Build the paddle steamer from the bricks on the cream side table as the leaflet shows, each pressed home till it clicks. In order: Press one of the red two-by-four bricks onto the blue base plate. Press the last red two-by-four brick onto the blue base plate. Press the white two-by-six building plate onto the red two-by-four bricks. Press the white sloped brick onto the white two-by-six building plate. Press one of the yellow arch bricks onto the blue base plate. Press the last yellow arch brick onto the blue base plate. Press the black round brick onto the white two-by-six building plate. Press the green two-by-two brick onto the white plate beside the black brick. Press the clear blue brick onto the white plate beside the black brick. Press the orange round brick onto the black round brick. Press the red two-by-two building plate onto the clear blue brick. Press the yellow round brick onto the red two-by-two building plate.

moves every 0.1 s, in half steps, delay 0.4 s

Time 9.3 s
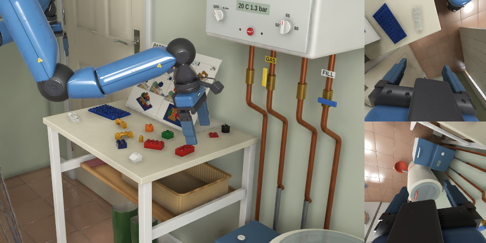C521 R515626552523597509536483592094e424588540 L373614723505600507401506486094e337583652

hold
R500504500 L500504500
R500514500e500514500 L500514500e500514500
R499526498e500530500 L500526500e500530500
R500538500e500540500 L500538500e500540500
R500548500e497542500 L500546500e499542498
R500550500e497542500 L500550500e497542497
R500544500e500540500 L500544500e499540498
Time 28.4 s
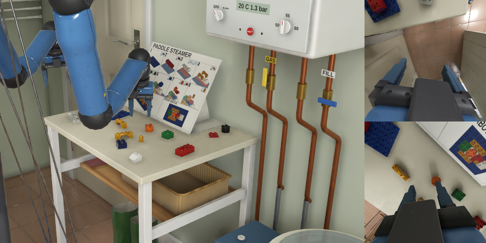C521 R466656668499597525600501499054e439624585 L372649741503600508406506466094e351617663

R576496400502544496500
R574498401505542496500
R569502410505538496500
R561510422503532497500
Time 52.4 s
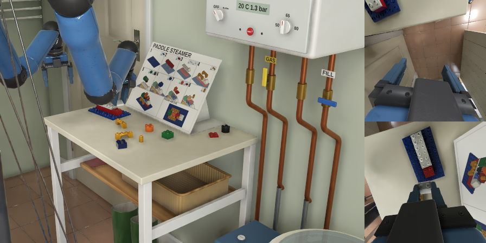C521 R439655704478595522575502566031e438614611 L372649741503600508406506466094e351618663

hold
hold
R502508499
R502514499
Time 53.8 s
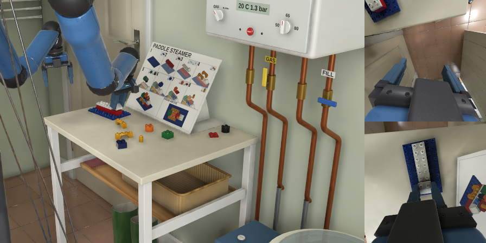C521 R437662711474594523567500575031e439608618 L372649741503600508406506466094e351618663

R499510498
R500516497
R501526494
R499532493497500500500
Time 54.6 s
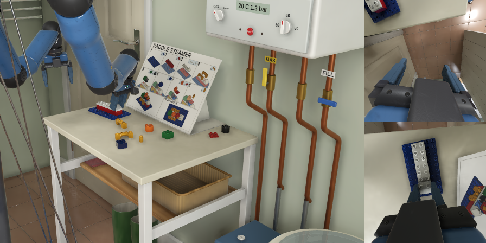C521 R436663711474594524567499575031e439608618 L372648740504600508406506466094e351617663

R499516496
R500504497497500500510
R500502500
hold
R500500497
hold
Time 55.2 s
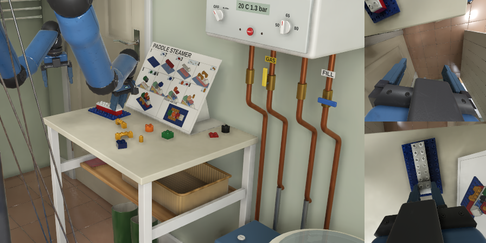C521 R436664711474594524567499575031e439608619 L372649740504600508406506466094e351618663

hold
R499498498
R500480497
R502460490500500500540
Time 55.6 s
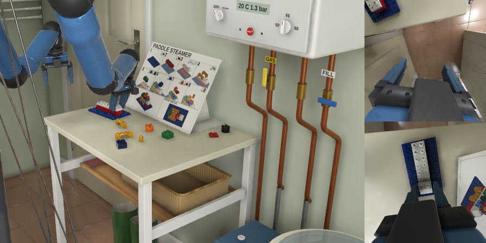C521 R436664711474594523567500575041e439608619 L372649741503600508406506466094e351618663

R507460471500506500540
R514472447499510498540
R519484422500514497540
R522492407502518499540
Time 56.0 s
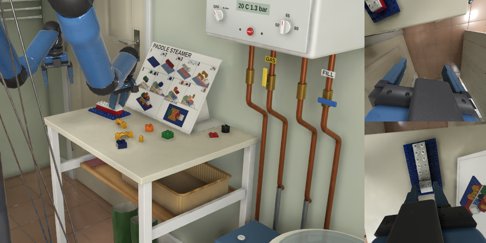C521 R437660711474594523567500575041e439608618 L372649741503600508406506466094e351618663

R526498396500520500528
R528500392499520498500
R530500391499520498500
R528500392500520500500
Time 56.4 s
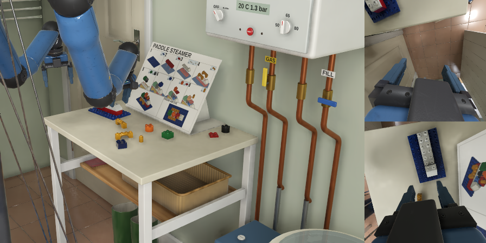C521 R440655697478594526573499568065e439615608 L372649741503600507406506466094e351618663

R527500393497520500500
R526498396496520501500
R524500406496518501500
R519506422496514501500
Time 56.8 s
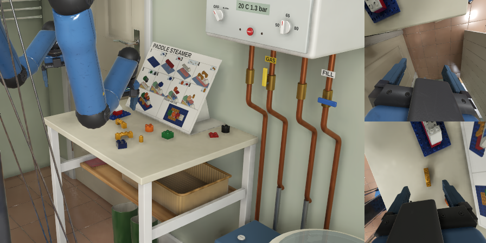C521 R446654674483594529583498556086e437624586 L372649741504600508406506466094e351617663

R512520451496510501500
R505530478497506500500
R501522492
hold
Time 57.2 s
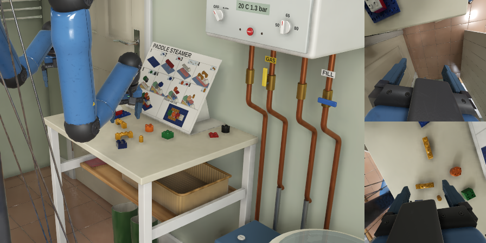C521 R452654652487595530590499544086e432627567 L372649741503600508406506466094e351617663

hold
hold
R498514504
R496528508
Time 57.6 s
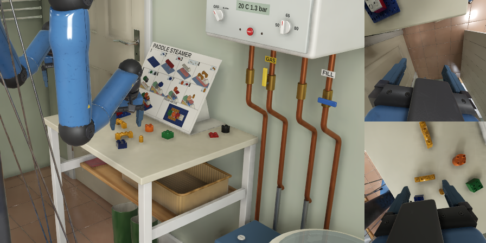C521 R453659647487595529591500541086e429627561 L372649741503600508406506466094e351618663

R495536509
R495538509
R496532508
R498522507
R498512504
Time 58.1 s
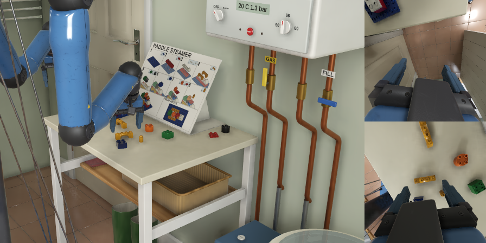C521 R453662648487595528591500541086e429627561 L372649741503600508406506466094e351618663

hold
hold
R500498500500502500460
R500498500500502500460
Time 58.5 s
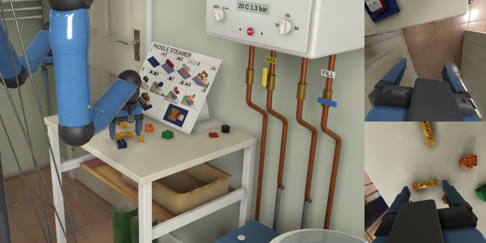C521 R452669650487595528591500541086e429627561 L372649741503600508406506466094e351618663

R500500500500500500460
hold
hold
hold
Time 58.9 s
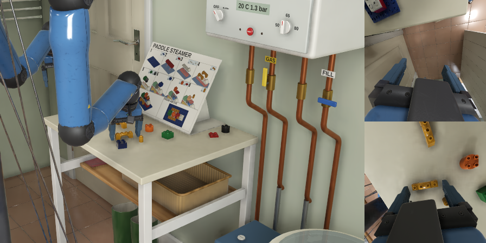C521 R452669650488595529592500540086e429627561 L372649741503600508406506466094e351618663

R500498500500500500460
R499498498500500500460
R499500498500500500490
R500500500500500500490
R500500500500500500490
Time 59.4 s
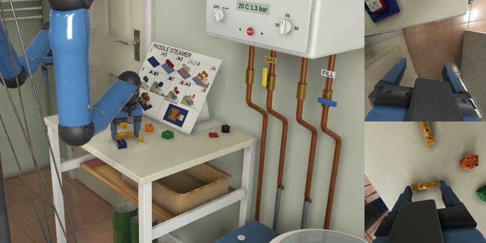C521 R452669650488595528592500540066e429627561 L372649741503600508406506466094e351618663

hold
hold
hold
hold
R500474503
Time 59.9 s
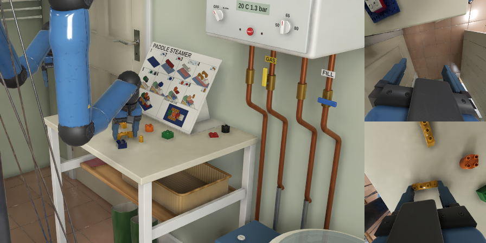C521 R452669650488595528592500540063e429627561 L372649741503600508406506466094e351618663

R498450510498504501500
R489448534496516501500
R481456565493528501500
R472464590491538502500
R467472605491546502500
R461478607493550501500
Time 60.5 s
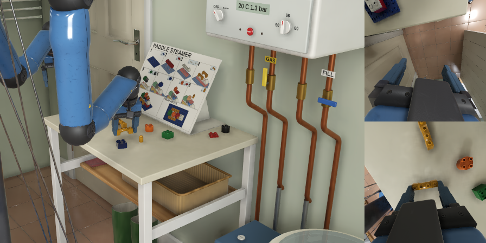C521 R451664651488595528592500539063e430627562 L372649741503600508406506466094e351618663

R455482606497552500500
R449482606500554497500
R446484601502554496500
R442488599505552496500
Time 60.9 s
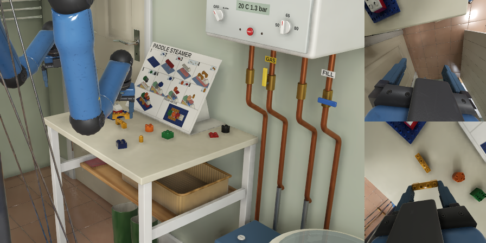C521 R446656670495597525599503512063e434625581 L372649741503600508406506466094e351618663

R441492595506552495500
R443498585508546494500
R452506570509538495500
R467518548509528498500
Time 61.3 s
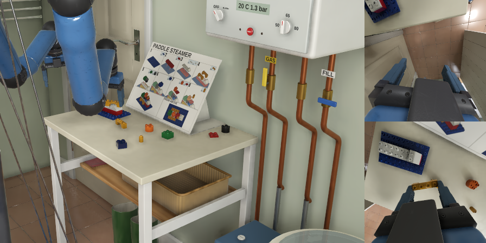C521 R434652693507597523596500471063e430618603 L372649741503600508406506466094e351618663

R482526528506516498500
R493520511503506500500
R500508500501502502500
hold
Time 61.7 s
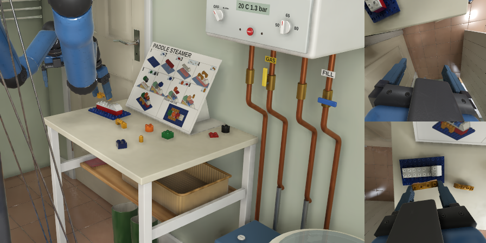C521 R422652712519596523580499439063e422607620 L372649741503600508406506466094e351618663

R502500499
R500502500
R500512500
R500522500
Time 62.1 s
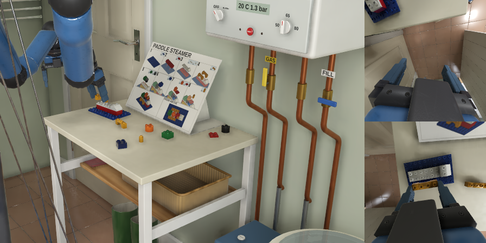C521 R419656716521595524575500433063e420604623 L372649741503600508406506466094e351618663

R500526500
R500526500
R500522500
R500516500
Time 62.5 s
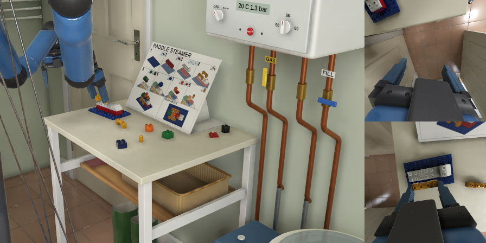C521 R419657716521595523575500433063e420604623 L372649741503600508406506466094e351618663

R500518500
R501518502
R503512500
hold
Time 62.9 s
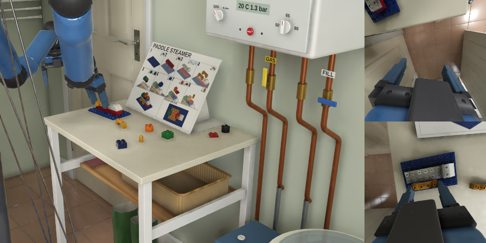C521 R419663716521595523575500433063e420604623 L372649741503600508406506466094e351618663

hold
hold
R497502500
R497504500
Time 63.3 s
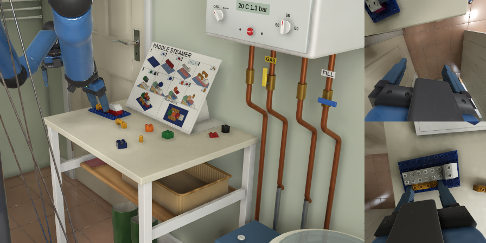C521 R420666716521595524575500433063e420604624 L372649741503600508406506466094e351618663

R499510498
R500518497
R501524494497498500500
R501530492
hold
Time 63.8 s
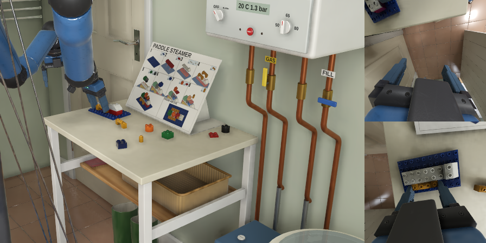C521 R419667716521595524575500433063e420604624 L372649741503600508406506466094e351618663

R502532490
hold
hold
R501516494
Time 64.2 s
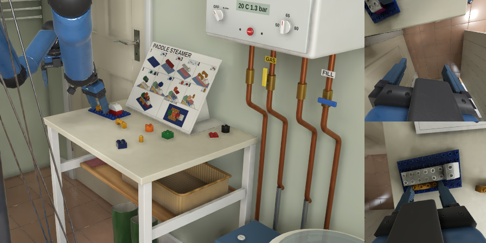C521 R419668716522594525575500434063e420603624 L372648740504600508406506466094e351617663

R500504497497500503510
R500500500
hold
hold
